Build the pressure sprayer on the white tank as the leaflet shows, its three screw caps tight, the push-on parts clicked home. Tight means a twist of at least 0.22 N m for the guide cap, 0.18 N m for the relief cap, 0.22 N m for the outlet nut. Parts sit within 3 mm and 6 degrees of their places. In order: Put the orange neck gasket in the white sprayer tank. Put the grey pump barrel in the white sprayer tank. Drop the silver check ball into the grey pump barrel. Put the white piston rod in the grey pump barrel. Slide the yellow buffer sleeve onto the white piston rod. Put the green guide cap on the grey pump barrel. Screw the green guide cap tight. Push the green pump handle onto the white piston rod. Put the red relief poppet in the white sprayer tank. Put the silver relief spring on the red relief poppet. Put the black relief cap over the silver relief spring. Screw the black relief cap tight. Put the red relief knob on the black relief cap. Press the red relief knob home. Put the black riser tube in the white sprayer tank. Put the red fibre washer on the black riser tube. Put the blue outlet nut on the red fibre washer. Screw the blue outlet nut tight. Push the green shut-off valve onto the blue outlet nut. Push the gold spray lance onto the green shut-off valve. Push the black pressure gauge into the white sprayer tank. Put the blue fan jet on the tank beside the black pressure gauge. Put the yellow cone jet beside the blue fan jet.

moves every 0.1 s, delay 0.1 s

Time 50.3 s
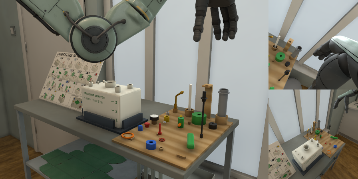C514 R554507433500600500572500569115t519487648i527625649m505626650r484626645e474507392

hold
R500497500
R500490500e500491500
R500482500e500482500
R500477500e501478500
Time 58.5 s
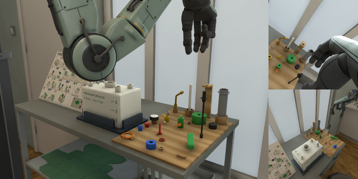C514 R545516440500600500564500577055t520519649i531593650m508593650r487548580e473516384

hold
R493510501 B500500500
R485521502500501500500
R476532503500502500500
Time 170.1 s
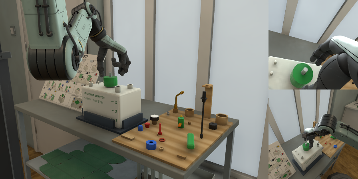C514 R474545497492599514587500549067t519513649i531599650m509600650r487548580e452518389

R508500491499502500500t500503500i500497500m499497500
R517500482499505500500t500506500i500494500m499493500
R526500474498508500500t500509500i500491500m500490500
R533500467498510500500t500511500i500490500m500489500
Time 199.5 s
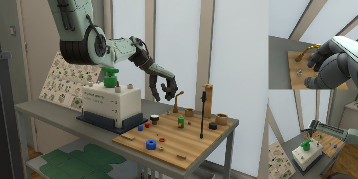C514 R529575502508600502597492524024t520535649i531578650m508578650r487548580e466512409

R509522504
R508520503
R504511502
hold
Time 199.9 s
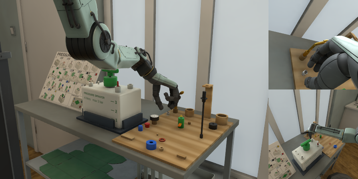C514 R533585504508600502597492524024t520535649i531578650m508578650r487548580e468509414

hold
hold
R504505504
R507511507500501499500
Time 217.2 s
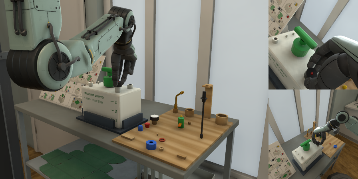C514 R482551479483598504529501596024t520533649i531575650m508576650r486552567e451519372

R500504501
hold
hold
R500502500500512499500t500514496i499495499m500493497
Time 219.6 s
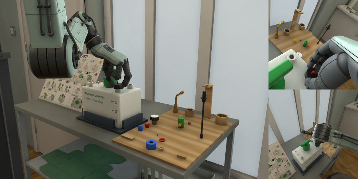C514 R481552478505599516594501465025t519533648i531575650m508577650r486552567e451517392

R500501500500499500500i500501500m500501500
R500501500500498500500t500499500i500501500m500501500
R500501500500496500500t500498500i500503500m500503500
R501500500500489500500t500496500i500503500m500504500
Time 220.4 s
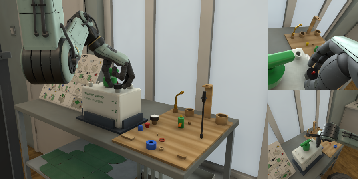C514 R482553479498599516600501503034t519529648i531581650m508583650r486550570e451519383

R501499500501464500500r500499506
R501500501501467500500r500500504
R501500501501469500500
R501500501501471500500
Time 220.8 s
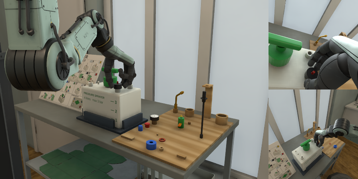C514 R482553479490599513584501554033t519530648i531582650m508583650r486549578e451519370

R501500500501472500500
R501500500501472500500
R500500501500472500500
R500499501500472500500
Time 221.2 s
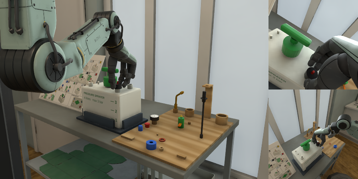C514 R482553478485599508554501584033t519530648i531582650m508583650r487549579e449519367

R501500501500471500500
R501500501500470500500
R501500501500477501500
R501499500500489501500
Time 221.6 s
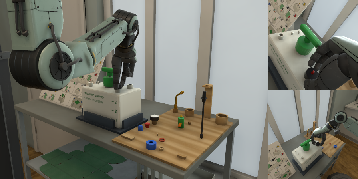C514 R482553479483599502513501599033t519530648i531582650m508583650r487549579e452519373

R500500500
hold
hold
R500500500500501500500t500499500i500496500m500496500r500500501
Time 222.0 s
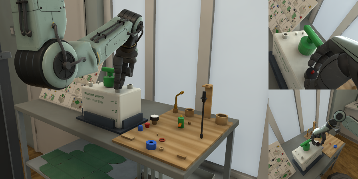C514 R482553479483598501508501600033t519530648i531582650m508583650r487549579e453519376

R500500500500502500500i500495500m500495500
Ri500494500m500495500
R500500500500501500500i500494500m500495500
R500500500500502500500i500494500m500495500
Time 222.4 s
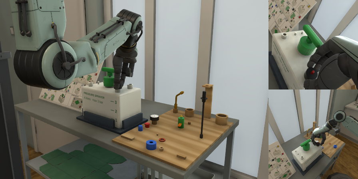C514 R482553479483598501510501600029t519529649i531576650m508577650r487549580e453519375

R500500499500504500500i499499500m500494500
R500500499500512500500t500504500i499498499m500498499
R500500498500520500500t501510498i499495498m500496497r500500497
R499500497500525500500t502516496i499492497m499494496r500500496
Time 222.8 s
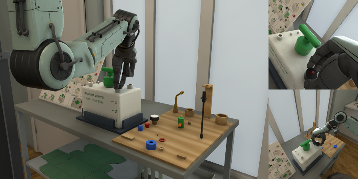C514 R482553479483598503523501597026t519529649i531574650m508575650r487549580e452519374

R499500498500528499500
R500500499500529499500t502514497i498491497m499492497r500500497
R500499499500528500500r500500497
R500499499500528500500r500500497
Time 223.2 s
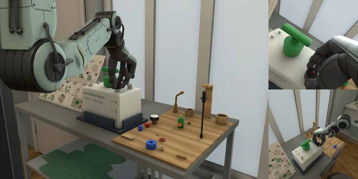C514 R482553479486599510561501580024t519532648i531574650m507575649r487549575e449519367

R499500499500529500500r500501497
R499500499500530500500r500501497
R499500499500530500500
R499500499499532500500r500501497
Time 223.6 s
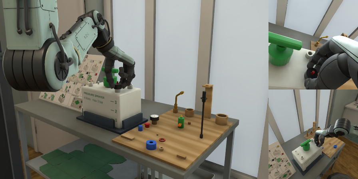C514 R482553478491598515589501546023t519532648i531574650m507575649r487550571e451519369

R498500499499535500500
R498500500500538500500
R498500500500540500500r500501498
R498499500499537500500
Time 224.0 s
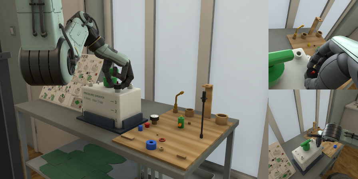C514 R482553478502598518599501484023t519532648i531574650m507575649r487551568e451518385

R499499501499522501500
R499499501499507501500
hold
R500500500
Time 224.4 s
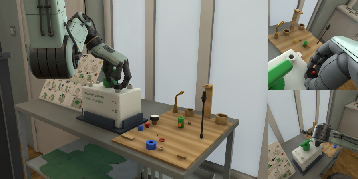C514 R482553478506598516594500465023t519532648i531574650m507575650r486551567e451517392

Rt501510498i499493498m500495498
Rt500503500i500498500m500499500
R499500500500499500500t500499500i500501500m500501500
hold
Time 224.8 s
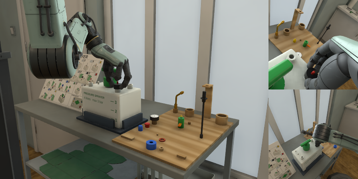C514 R482553478505599516594501465025t519531649i531575650m507576650r486551567e451517392

R500500500500498500500t500499500i500501500
R500500500500497500500t500499500m500501500
R500500500500495500500t500497500i500503500m500503500
R500500500500488500500
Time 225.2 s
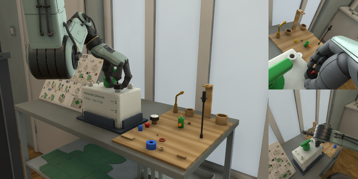C514 R481553478505599516595500469028t519530648i531576650m507577650r486551567e451518391

R501500500500479500500
R502500499500469501500t500501500
R502500500501463501500t500502500i500503500m500503500r500498505
R501499500501463500500t501502500r500498506
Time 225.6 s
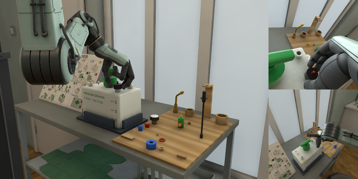C514 R482553478498599516600502506032t519528648i531579650m507580650r487551567e451519382

R501499500501464499500m501502500r500500508
R501500501501467500500r500499507
R501500501501470500500r500499506
R500500501501471500500
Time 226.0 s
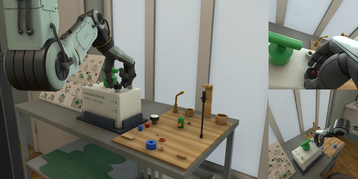C514 R482553478490599513583501555034t519529648i531582650m508582650r487549577e451519369

R500500500501472500500
R501500500501472500500
R501500501500472500500
R501500501500472500500
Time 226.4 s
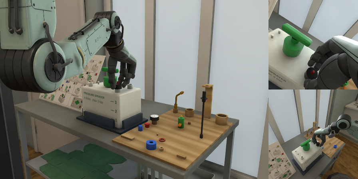C514 R482553478485599508552501585033t519530648i531582650m508582650r487549579e449519367

R500500501500471501500
R500500501500470500500
R501500501500479500500
hold
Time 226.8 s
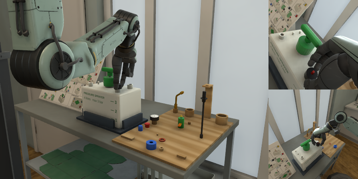C514 R482553479483599501509501600034t519529648i531582650m508582650r487549579e453519375

R500500500500498500500
Rt500501500
hold
Ri500498500m500499500r500500501
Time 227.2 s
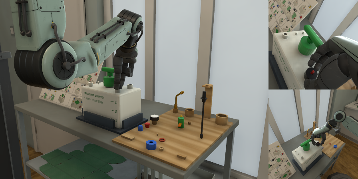C514 R482553479483599501507501600033t519530648i531582650m508582650r487549579e453519376

R500500500500501500500t500503500i500495500m500496500
Rt500499500i500494500m500495500
R499500500500502500500t500499500i500494500m500495500
Rt500499500i500494500m500495500
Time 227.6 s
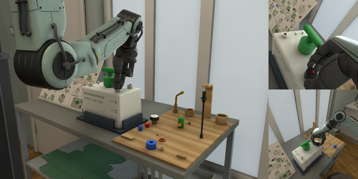C514 R482553479483599501509500600029t519530649i531577650m508578650r487549580e453519375

R500500500500502500500i499498500m500495500
R500500499500503500500t500502500i499498499m500499499
R500500499500509500500t501509498i499496498m500497498r500500498
R500500498500518500500t501514497i499493498m499495497r500500496
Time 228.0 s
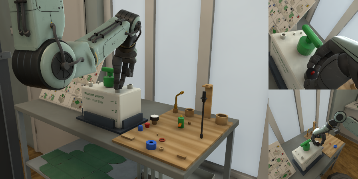C514 R482553479483599502514501599027t519529649i531574650m508576650r487549580e452519375

R500499498500524500500t502516496i499492497m499493497
R500499499500527500500i499491498m499492497r500500496
R500500499500528500500t502514497m500492497r500500497
R500499499500528500500r500500497
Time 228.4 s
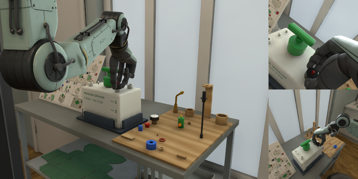C514 R482553479485599507549501587024t519532648i531574650m508575649r487549575e450519369

R500499499500528500500r500501497
R499499499500528500500
R499500499500529500500i498492497r500501497
R499500499500531500500
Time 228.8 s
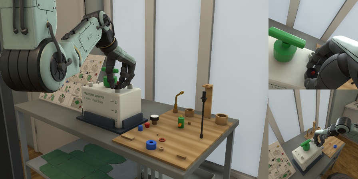C514 R482553479489598514581501559024t519532648i531573650m508575650r487550572e450519367

R499499499499532500500r500501497
R499499499499534500500
R498500500500537500500
R498500500500539500500
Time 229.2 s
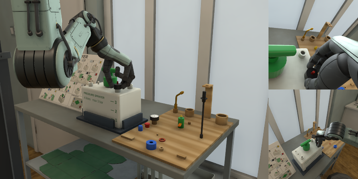C514 R482553478497598517599501512024t519531648i531573650m508575650r487551568e452519376

R498499500499540501500
R498499500499528501500
R499499501499511500500
hold
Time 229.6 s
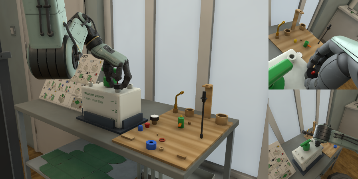C514 R482553478506598517593500464024t519532648i531573650m508575650r487551568e451518391

hold
R500500500500499501500t502509498i499495498m500495498
R500500500500498501500t500501500i500499500m500499500
Rt500499500i500501500m500501500
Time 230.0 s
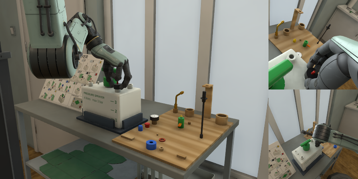C514 R482553478505599516594501465024t519531648i531574650m508576650r487551568e451517392

R499499500500499500500
R500500500500498500500t500499500m500501500
R500500500500496500500t500499500i500501500
R500500500500488500500t500497500i500503500m500503500
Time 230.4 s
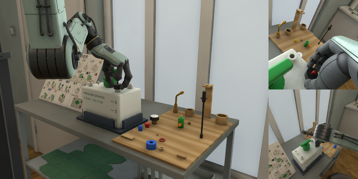C514 R482553478505599516595501468028t518530648i531576650m508578650r487551568e451518391

R501500500500479500500t500497500
R501500499500470500500t500499500m500503499
R501500500501463500500t501501500i500503500m500502500r500499504
R501500500501462500500t501502500i499504500r500499506
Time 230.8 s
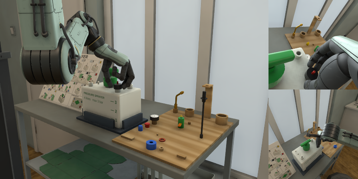C514 R481553478498599516600501504033t518527648i531579650m508581650r487551568e451519382

R501500500501464500500t501502500r500499506
R501500500501467500500r500499506
R501500501501470500500r500499505
R501500501501471500500r500499504
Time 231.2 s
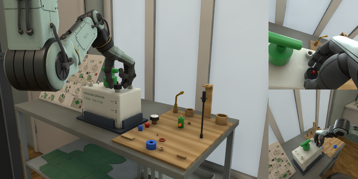C514 R482553478490599513584501554034t519530648i530582650m508582650r487549576e451519369

R501499501501472500500
R501500500500472500500
R500500500500472500500
R500500501501472500500
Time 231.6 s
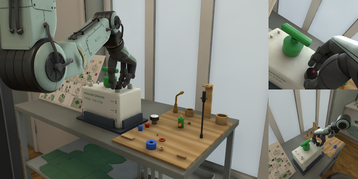C514 R482553479485599508553501585034t519529648i530582650m508582650r487548579e450519368

R500500501500471500500
R501500501500470500500
R501500501500478501500
R501500501500491501500
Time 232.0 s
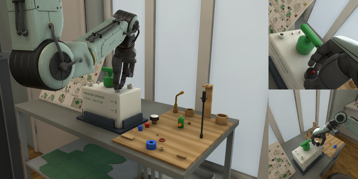C514 R482553479483599502512500599034t519529648i530582650m508582650r487548579e452519374

R500500500500498500500
hold
Rt500502501
Rt500501500
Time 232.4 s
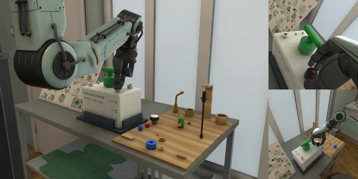C514 R482553479483599501508500600034t520529649i530582650m508582650r487548579e453519375

Rt500502500i500496500m500497500
R500500500500501500500i500494500m500495500
Rt500501500i500494500m500494500
R500500500500501500500i500493500m500494500
